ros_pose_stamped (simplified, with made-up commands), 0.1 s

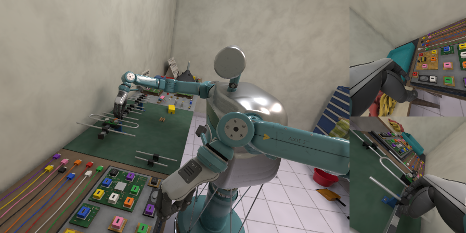R 635 -225 887, 3 1 -100, 32 95 2, 23, tips 14 27 124, 24 65 126, 7 66 125. L 385 471 1016, 0 0 -100, -86 -50 0, 21, tips 15 -22 124, 15 -72 125, 7 -43 74. Base. Camera 451 733 1376, -12 -89 -44, -99 7 14
right_pose: {position: {x: 0.6350, y: -0.2254, z: 0.8873}, orientation: {x: 0.162, y: 0.987, z: 0.009, w: 0.013}}
right_gripper: {position: 0.0235}
right_thumb: {thumb_x: 0.0136, thumb_y: 0.0268, thumb_z: 0.1238}
right_index: {index_x: 0.0237, index_y: 0.0649, index_z: 0.1256}
right_middle: {middle_x: 0.0065, middle_y: 0.0656, middle_z: 0.1254}
left_pose: {position: {x: 0.3851, y: 0.4713, z: 1.0163}, orientation: {x: -0.867, y: 0.499, z: 0.000, w: 0.000}}
left_gripper: {position: 0.0207}
left_thumb: {thumb_x: 0.0153, thumb_y: -0.0218, thumb_z: 0.1242}
left_index: {index_x: 0.0149, index_y: -0.0721, index_z: 0.1254}
left_middle: {middle_x: 0.0067, middle_y: -0.0431, middle_z: 0.0741}
base: {forward: 0.0000, left: 0.0000, turn_left: 0.000}

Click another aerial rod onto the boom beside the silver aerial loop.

right_pose: {position: {x: 0.6345, y: -0.2279, z: 0.9029}, orientation: {x: 0.158, y: 0.987, z: 0.008, w: 0.011}}
right_gripper: {position: 0.0187}
right_thumb: {thumb_x: 0.0151, thumb_y: 0.0288, thumb_z: 0.1248}
right_index: {index_x: 0.0237, index_y: 0.0604, index_z: 0.1256}
right_middle: {middle_x: 0.0065, middle_y: 0.0616, middle_z: 0.1254}
left_pose: {position: {x: 0.3852, y: 0.4715, z: 1.0161}, orientation: {x: -0.867, y: 0.499, z: 0.000, w: 0.000}}
left_gripper: {position: 0.0206}
left_thumb: {thumb_x: 0.0155, thumb_y: -0.0220, thumb_z: 0.1242}
left_index: {index_x: 0.0150, index_y: -0.0722, index_z: 0.1257}
left_middle: {middle_x: 0.0066, middle_y: -0.0432, middle_z: 0.0736}
base: {forward: 0.0000, left: -0.0001, turn_left: 0.000}
